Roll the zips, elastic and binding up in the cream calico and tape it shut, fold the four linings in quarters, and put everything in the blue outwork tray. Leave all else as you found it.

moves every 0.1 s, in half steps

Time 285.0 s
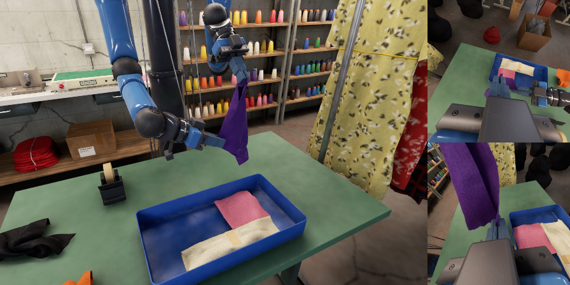C530 R506590408580547537542500409006e425547457 L523547422536570438413500450002e505555522

R471488491497500510500 L505516504500514500500
R471486491495500511500 L506518502500514500500
R471484493493504515500 L505520504500514500500
R467482492493508517500 L507522506502516501500
R464482493492508519500 L506524508502518501500
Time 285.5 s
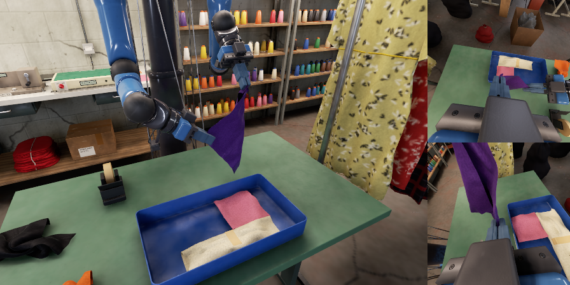C530 R497586405575558532539500408006e422549460 L524552423526570434407500463002e506556528

R464480493494508519500 L506528508502518501500
R468478495494508519500 L507530506502516501500
R470478497492508519500 L507532506502516501500
R475480501492508519500 L505530506502518501500
R481480501492508520500 L502528507502518501500
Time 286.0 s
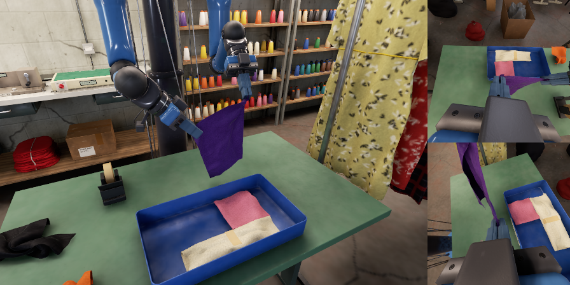C530 R488581404565573521531500405006e420551464 L526561425515572432402500479002e506556535

R485480502485506521500 L501524504502514501500
R486482504479502521500 L501520504502512501500
R488484505475498522500 L501520504502510501500
R488484505475498522500 L501520504502510501500
R488482505475500522500 L499520504502512501500
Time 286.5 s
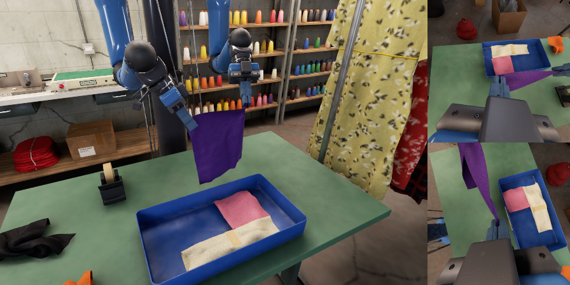C530 R485576405549587504530488406006e420552469 L526567426506573432400499490002e506556537

R489482503475500522500 L499518504502512501500
R489484503475498522500 L499516504502512499500
R490484505475498520500 L499514502502510499500
R494490505486500512500 L499510502502506501500
R498496501
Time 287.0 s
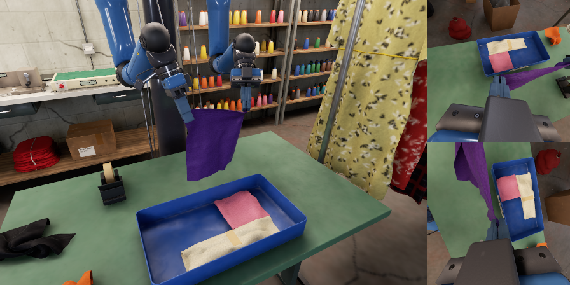C530 R482572406532593485534474410006e421553473 L526571426500574433400500500002e506556538

R501500498500500500500
hold
R500500500
hold
hold
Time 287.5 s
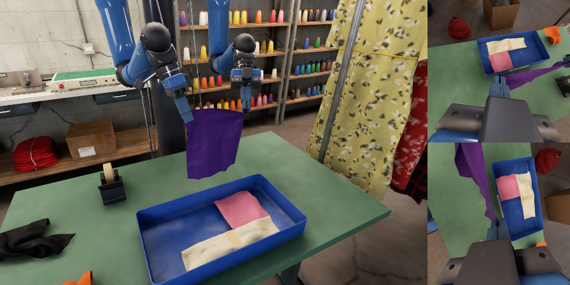C530 R482572406532593485534474410006e421553473 L526572426500574433400499500002e506556538

hold
hold
hold
hold
hold
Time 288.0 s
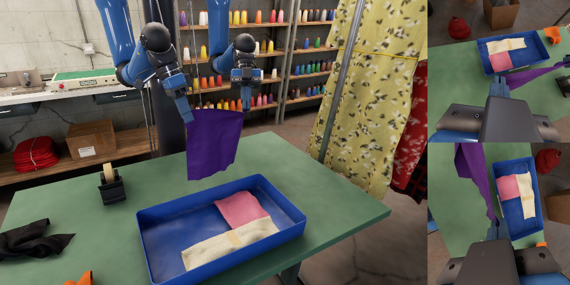C530 R482572406532593485534474410006e421553473 L526571426500574433400499500002e506556538

hold
hold
hold
hold
hold
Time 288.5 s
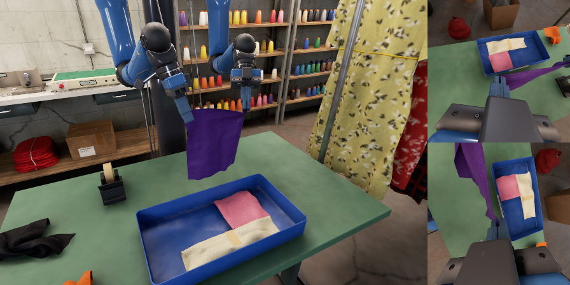C530 R482572406532593485534474410006e421553473 L526571427500574433400499500002e506556538

hold
hold
hold
hold
hold
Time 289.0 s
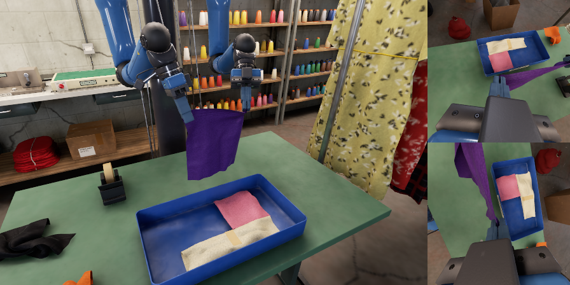C530 R482572406532593485534474410006e421553473 L526571427500574433400499500002e506556538

hold
hold
hold
hold
hold
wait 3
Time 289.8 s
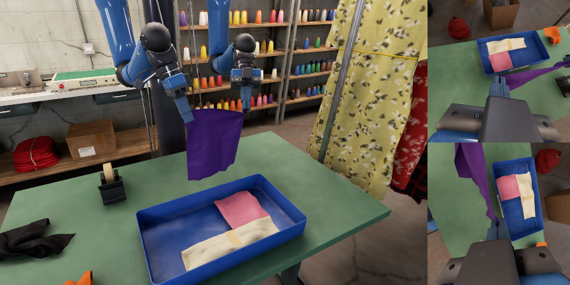C530 R482572406532593485534474410006e421553473 L526571427500574433400499500002e506556538

hold
hold
hold
hold
hold
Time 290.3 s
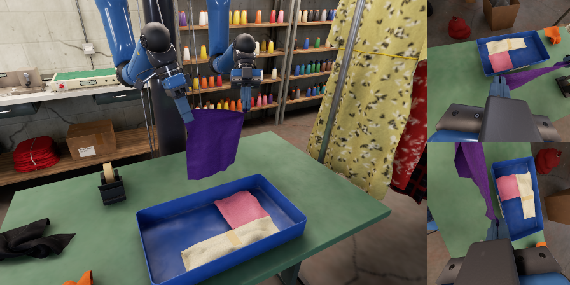C530 R482572406532593485534474410006e421553473 L526571427500574433400499500002e506556538

hold
hold
hold
hold
hold
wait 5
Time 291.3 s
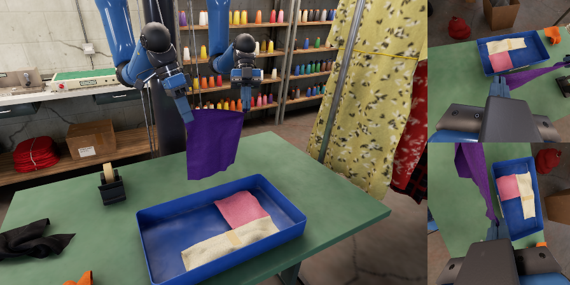C530 R482572406532593485534474410006e421553473 L526571427500574433400499500002e506556538

hold
hold
hold
hold
hold
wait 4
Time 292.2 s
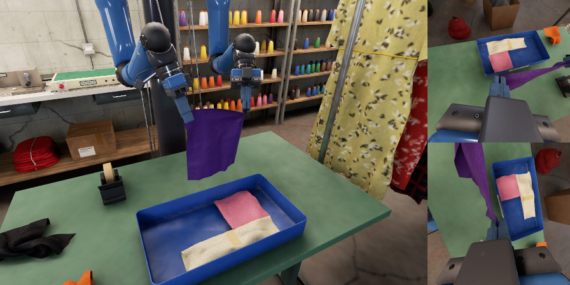C530 R482572406532593485534474410006e421553473 L526571427500574433400499500002e506556538

hold
hold
hold
hold
hold
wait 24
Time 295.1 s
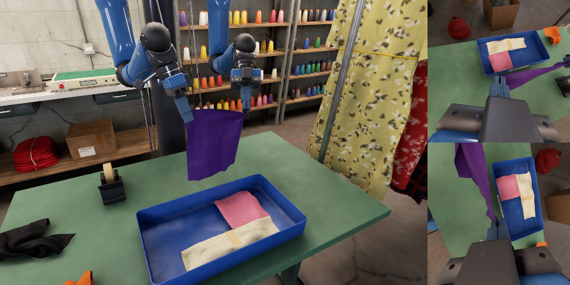C530 R482572406532593485534474410006e421553473 L526571427500574433400499500002e506556538

hold
hold
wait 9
R493500517499500504500 L494500513498512501500
R484500531498500508500 L486502527495524503500
R483500537495500509500 L483502535493528504500
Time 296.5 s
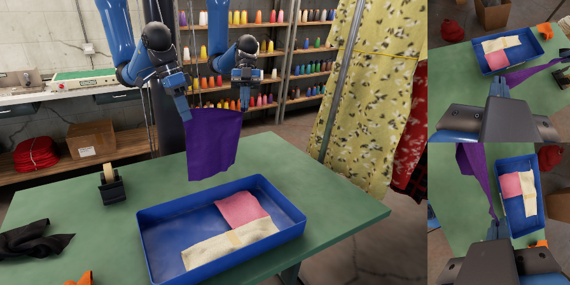C530 R480572410529594484535474410006e420554475 L524572430491573432401498512002e505556541

R485500537497500510500 L483500537493530504500
R485502535498500508500 L483500537493530502500
R484502533498500508500 L484502533493528502500
R484502533497500510500 L484502533493528504500
R483502535497500510500 L484500533493528504500
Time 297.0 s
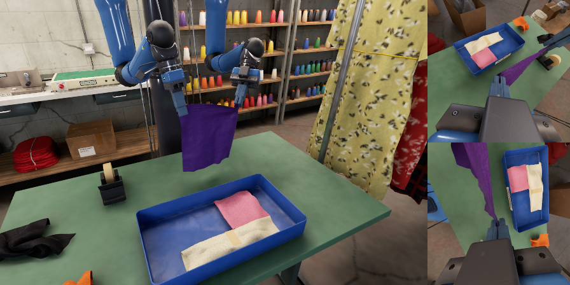C530 R476572420521596481537474411006e417555482 L519572440470567432408497538002e501555547

R483502535497498510500 L483502535493528504500
R483502535498498508500 L483502535493528504500
R483502535498500508500 L483502535495528503500
R483502535499500510500 L483502535495530503500
R485502535499500510500 L485502535493530504500
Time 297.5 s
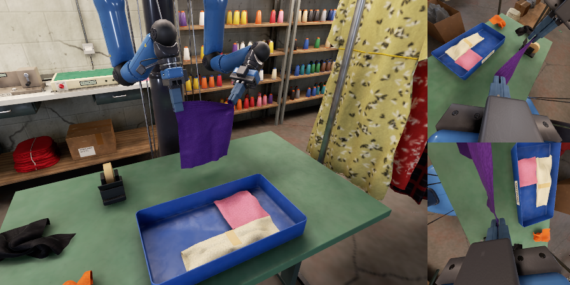C530 R471573429513597479540475412006e412556488 L515573449450561439421498562002e498555548

R486502533498500508500 L485502535493528504500
R484500533498500508500 L485502537495528503500
R484500533498500508500 L485502535495526503500
R492500520498500506500 L492500520495516503500
R496500507 L498500508
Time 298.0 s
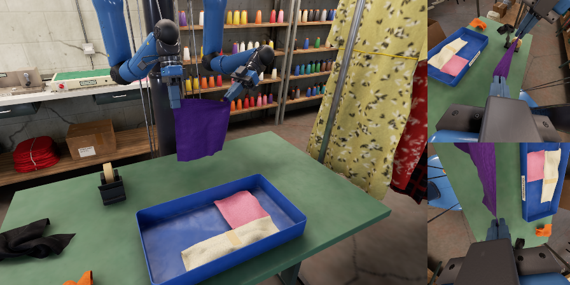C530 R468573437507597477542476412006e408556492 L512573457437557447436500577002e497555547

L500500500
hold
hold
hold
hold
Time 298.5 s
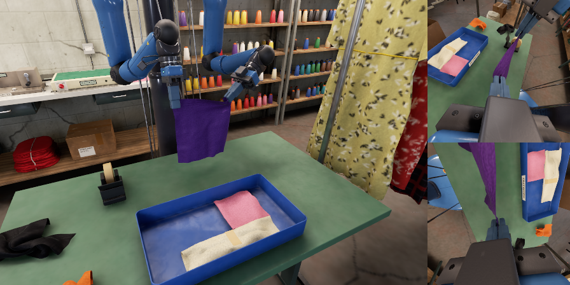C530 R468573437507597477542476412006e408556492 L512573457437557447436500576002e497555547

hold
hold
B493500500
B479500500
B463500500
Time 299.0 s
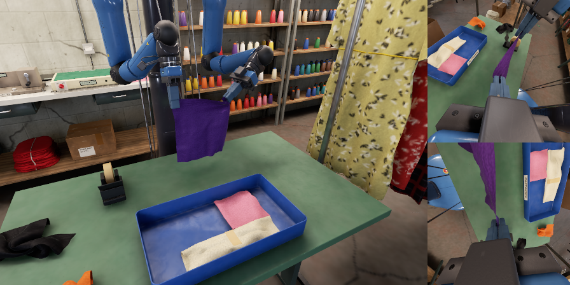C530 R466574440506597478542477412006e406556495 L510574460437557448436499576002e495555550

B453500499
B451500499
B457500500
B470500500
B488500500
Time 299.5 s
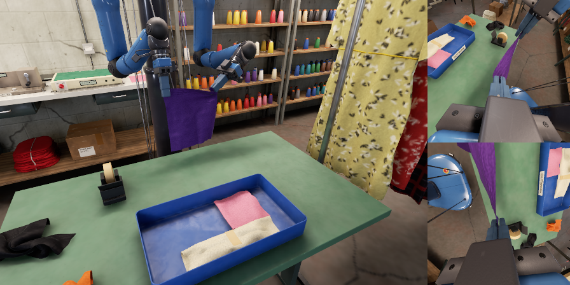C530 R454572465507597476541475412006e396556517 L499572485437556446435501576002e485555572

L510508480504502501500
hold
R505504491
hold
hold
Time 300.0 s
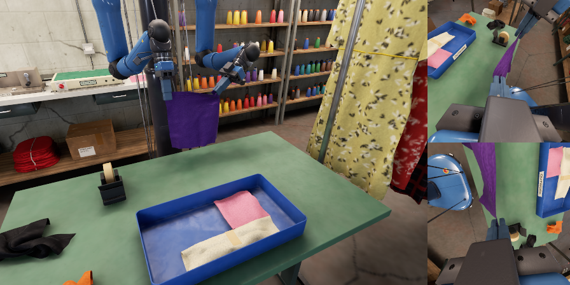C530 R457574460507597477542477412006e397556516 L501573480436557448436499577002e486555571

hold
hold
hold
hold
B500500500
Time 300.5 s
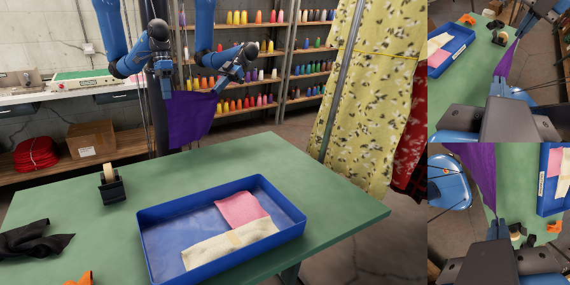C530 R456573461507597477541476412006e396556517 L501573481437557448436499577002e486555571

hold
hold
hold
hold
hold
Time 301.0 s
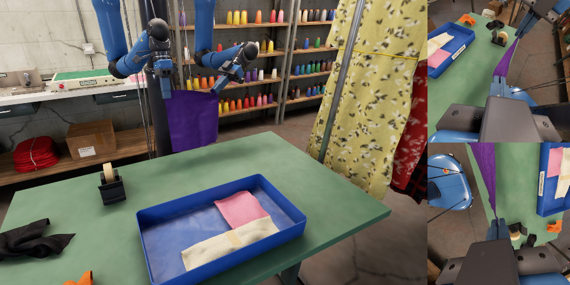C530 R456573462507597477541476412006e396556517 L500573482437557448436499577002e486555572

hold
hold
hold
hold
hold
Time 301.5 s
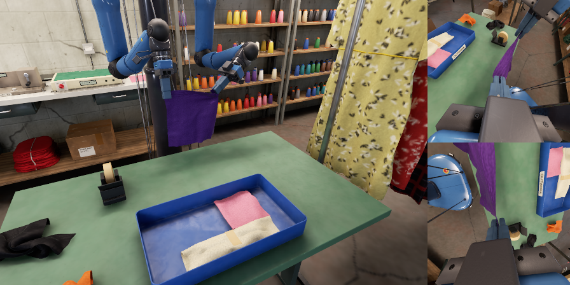C530 R456573462507597477541476412006e396556517 L500573482437557448436499577002e486555571

hold
hold
hold
hold
hold
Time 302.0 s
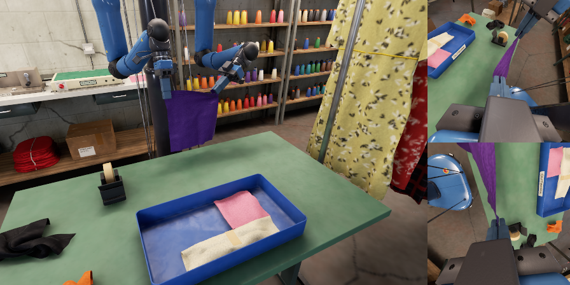C530 R456573461507597477541476412006e396556517 L500573482437557448436499577002e486555572

hold
hold
hold
hold
hold
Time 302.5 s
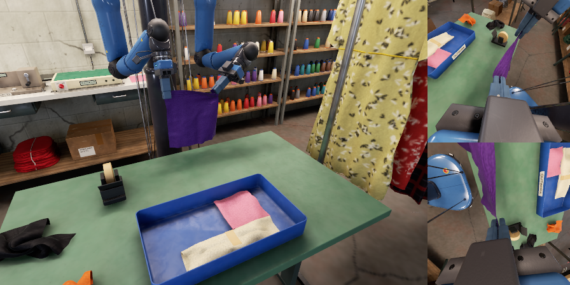C530 R456573461507597477541476412006e396556517 L500573482437557448436499577002e486555572

hold
hold
hold
hold
hold
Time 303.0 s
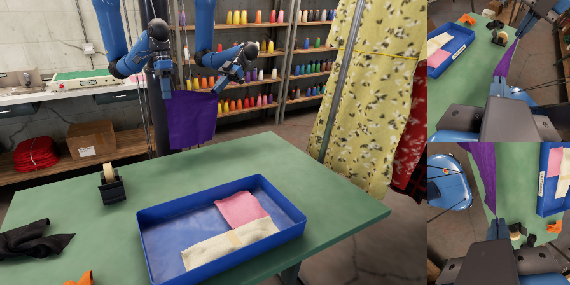C530 R456573461507597477541476412006e396556517 L500573482437557448436499577002e486555572

R507508485499500502500 L508510486501498498500
R513518471501500504500 L517518472501494498500
R515522465501500504500 L519522466501492498500
R517522465499500504500 L518524468503492497500
R516524469 L517526470503492497500
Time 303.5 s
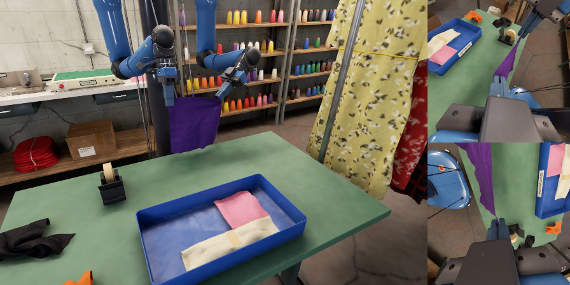C530 R460578454503597477542478412006e401556513 L504579474441559445432499573002e489556568

R513526471 L514524473503492497500
R511526472500500500500 L512526474503490497500
R510526474 L512528474503490497500
R511526476 L512528474503490497500
R512528474 L512528474504490495500
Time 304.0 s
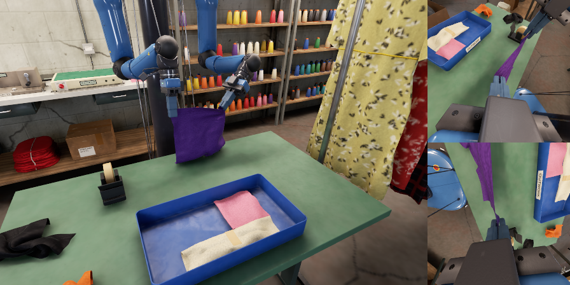C530 R463586446503597477542478412006e404555510 L508586467447562442426499567002e492556566

R514528473 L512528474504492495500
R514528473 L512528472503492497500
R512530474 L514528473503490497500
R512530474 L514530475503490497500
R512528472 L512530474503490497500
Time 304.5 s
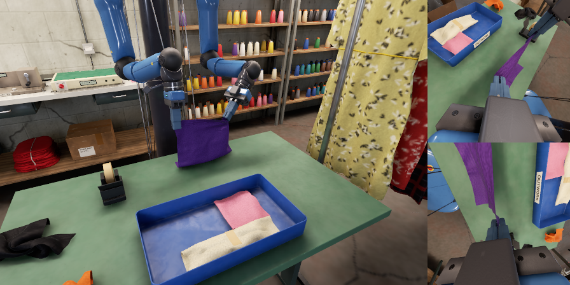C530 R467595439503597477542478412006e408555506 L511595459454566440420500560002e494556562

R511528472 L512528472503490497500
R512528474 L512528474505490497500
R511530476 L512530474505490497500
R512530474 L514530475506492495500
R512528474 L511528476506492495500
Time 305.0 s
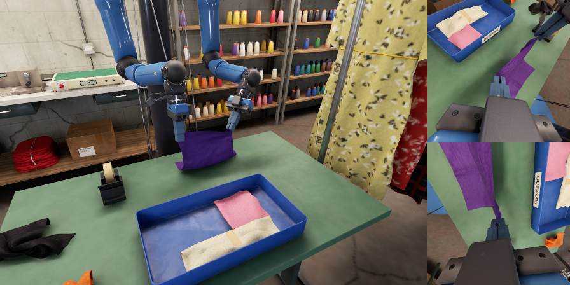C530 R470603431503597477542478412006e411553502 L515603452462570440415499553002e497556557

R512528474 L512528474505490497500
R511526476 L511526476505490497500
R506516487 L508516486
R501504496
L499500502
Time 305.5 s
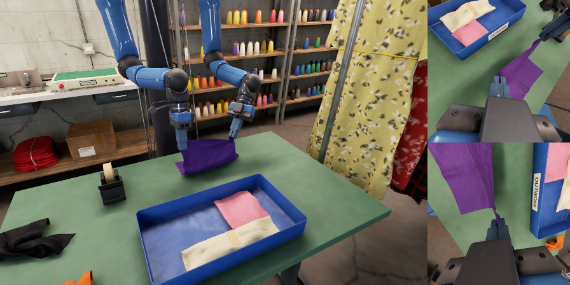C530 R472608427503597477542478412006e414552498 L517608448466572440413499549002e499555553

hold
hold
hold
hold
hold
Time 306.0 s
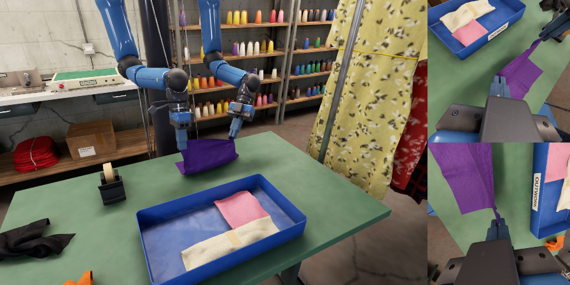C530 R472608427503597477542478412006e414552498 L517608448466572440413499549002e499555553

hold
hold
R500498500 L499498502
R500498500e501508498 Le499510502
Re501518498 L500498500e499518504
Re501524498 Le499524502
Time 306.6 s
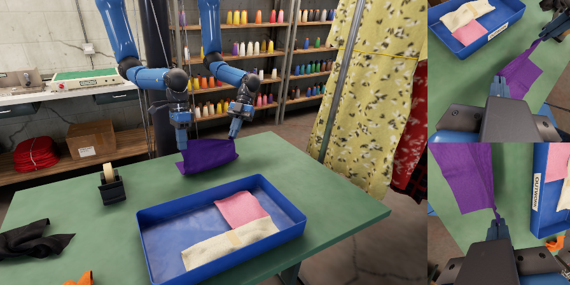C530 R472608427503597477542478412006e414554498 L517607448466572440413499549002e499557554

Re502526499 Le499528502
R500498500e503530497 Le499532502
Re503534497 Le499536502
Re504538495 Le500540500
Re506538495 Le500542500
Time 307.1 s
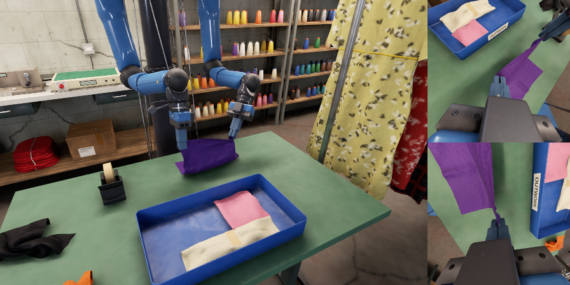C530 R472607427503597477542478412006e415563498 L517607448466572440413499549002e499567554

Re506538493 Le501540498
Re506536493 Le501540496
Re507536492 Le501540496
Re509536492 Le501538496
Re507532492 L500500500e504536495
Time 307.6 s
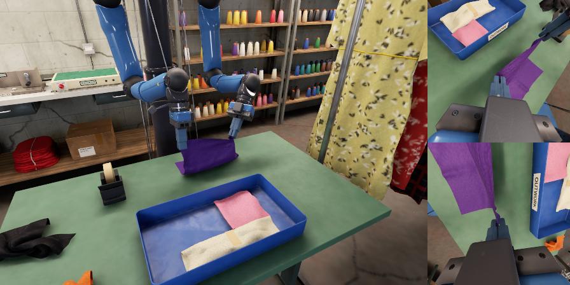C530 R472607427503597477542478412006e417573496 L517607448466572440413499549002e499578553

Re506528493 Le504530495
Re506522493 Le501524496
R500500500e506516495 Le501518496
R500502500e503512497 L500500500
hold
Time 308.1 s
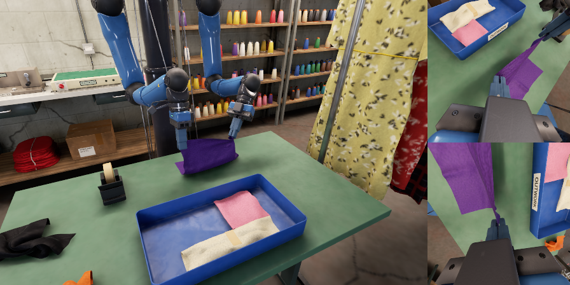C530 R472607427503597477542478412006e418579494 L517607448466572440413499549002e500584552

hold
hold
hold
R507514490501500502500 L507516490505488497500
R516528475 L515530477510478495500
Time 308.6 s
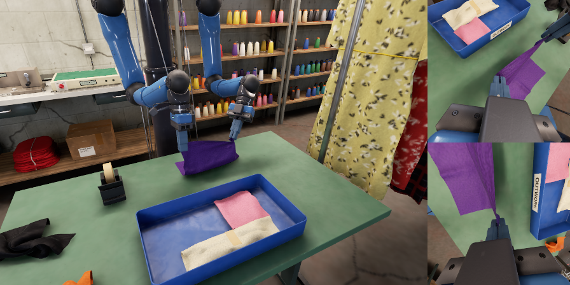C530 R473610426502597478543479412006e419579494 L518610447470574440410499544002e500584552

R517534470501500504500 L517532472512474495500
R517532472501500504500 L516532474512474495500
R516528474501500502500 L518530476510474495500
R514524475501500502500 L517524478511474497500
R513522479501500504500 L512522481513476504500
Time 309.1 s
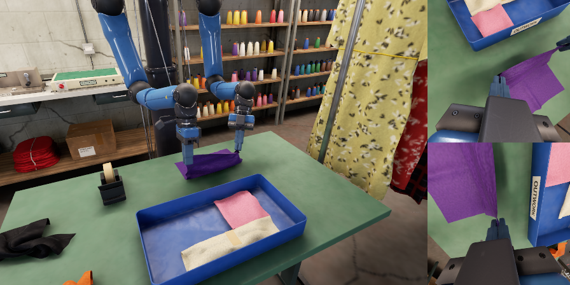C530 R477618418498598479543482412006e424576488 L522618439487581443402498520002e500583547

R512520481 L512520481517478513500
R515518479501500502500 L512520481518478518500
R512518481501500502500 L512518481515478519500
R512516483501500504500 L512516481515480519500
R512514483 L512514483518480518500
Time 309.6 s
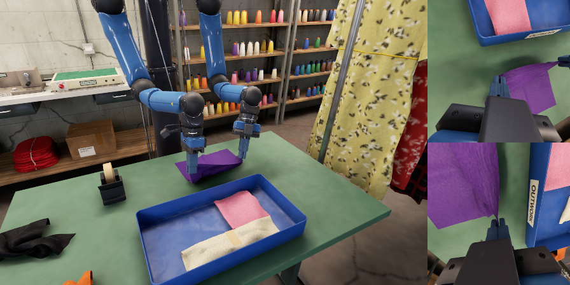C530 R481623413495598480544484411006e428572483 L526623434483587454402480499002e505580536

R512512483501500502500 L511514484518480518500
R509516484501500504500 L513516483518478518500
R510516482501500504500 L512514483517478520500
R512516483501500502500 L511514484516480517500
R511516484501502502500 L511516484513486512500
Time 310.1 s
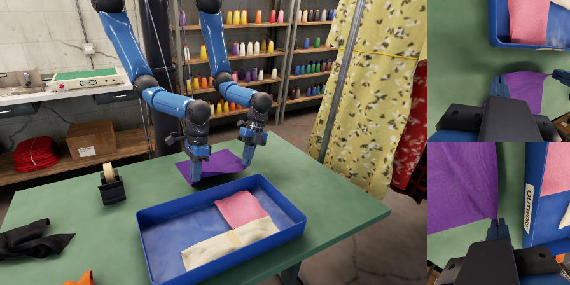C530 R484627408492598481544487411006e433567477 L529627429476590464409466476002e510575525

R511516484 L511516484512492510500
R511516484502500501500 L512516483510494509500
R509516484501500502500 L512516483510494509500
R510516482501500502500 L511516484510494507500
R511516484 L511514484510494507500
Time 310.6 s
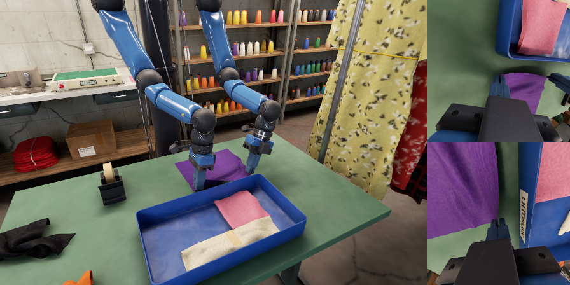C530 R487632403489598483544489411006e439560471 L532632425470591472414461467002e516568514

R508514488502500501500 L510514486510492509500
R507514490501500502500 L507512490508494509500
R507512492 L504508493507498504500
R506510493 L506506493506500502500
R503506497
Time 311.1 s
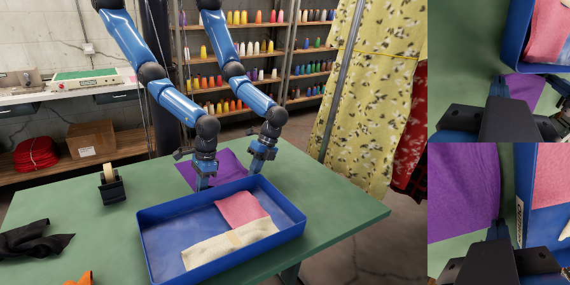C530 R489636401488598484544490411006e444553466 L534635422466591477417459461002e521560506

hold
hold
hold
L500500500
R500500500
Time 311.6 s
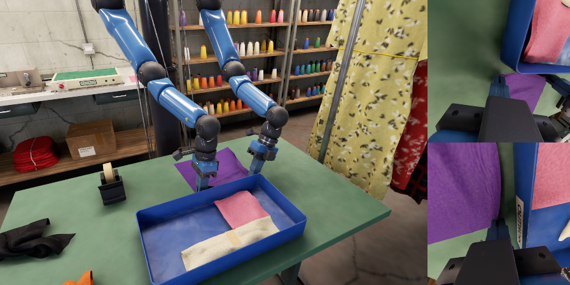C530 R489636401488598484544490411006e444552466 L534635422466591477417459461002e521560505

hold
hold
hold
L500498500501500498510
L500498500501500498511
L499500502502500499500
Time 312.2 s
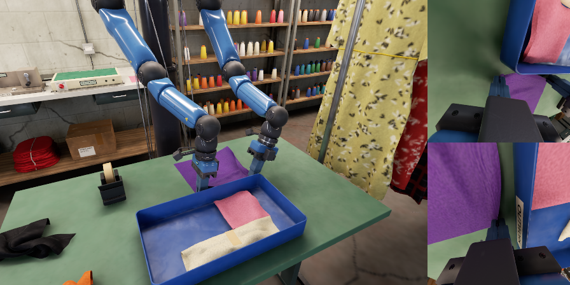C530 R489636401488598484544490411006e444552466 L534635422467592477417460461007e521560505

L499500502503502497512
L502498501
L502500501502500499507
L501500502503500497500
L501500502503500497500
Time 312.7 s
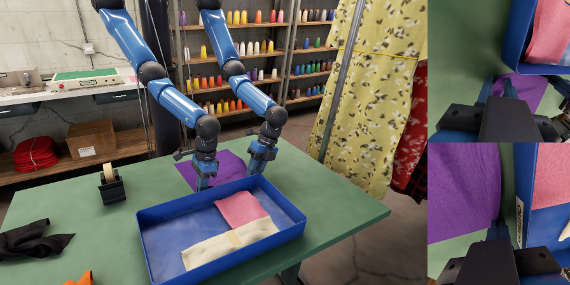C530 R489636401488598484544490411006e444552466 L534635422469593480416463461026e521559504

L505500504504500493500
L509502505505500489500
L512504508508500488500
L514504508508500488500
L514504508507502490500
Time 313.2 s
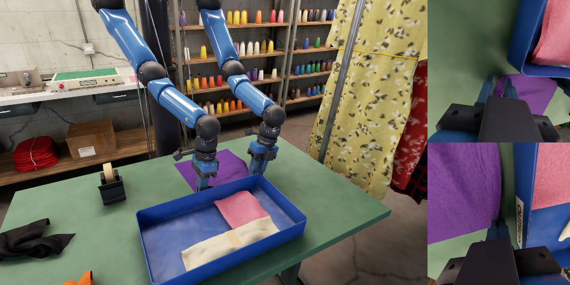C530 R489636401488598484544490411006e444552466 L537636424478596485413474459026e520559503

L516504509507502490500
L518502510505500491500
L517502512504500493500
L517502512506500493500
L518500510506500495500
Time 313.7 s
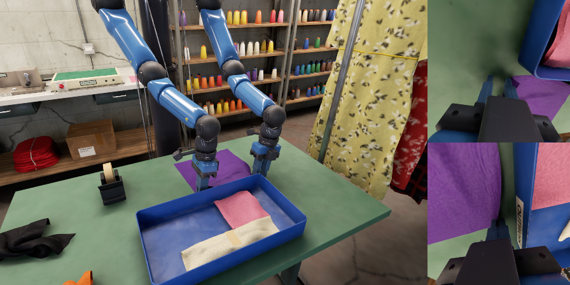C530 R489636401488598484544490411006e444552466 L542637427485598491411483458026e520558503

L520500510504500495500
L521500513504500495500
L519500512506500495500
L517498512506502493500
L514496510502504494500
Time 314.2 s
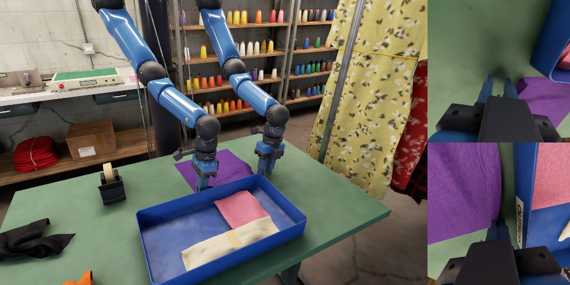C530 R489636401488598484544490411006e444552466 L547637429490599496410489458026e521557502

L512490510499506496500
L511482514499508496500
L509474513497510495503
L506470514497510495500
L505468512499508496500
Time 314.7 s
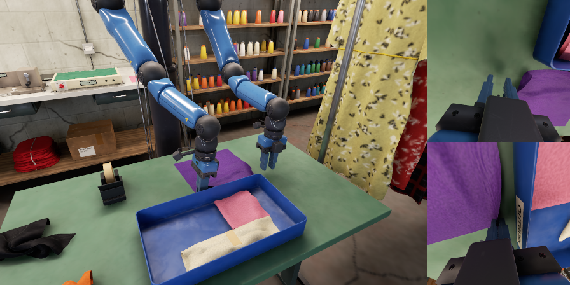C530 R489636401488598484544490411006e444552466 L550632433494600494406493466027e520562508

L502480509
L499494504500502500500
L500500500
hold
hold
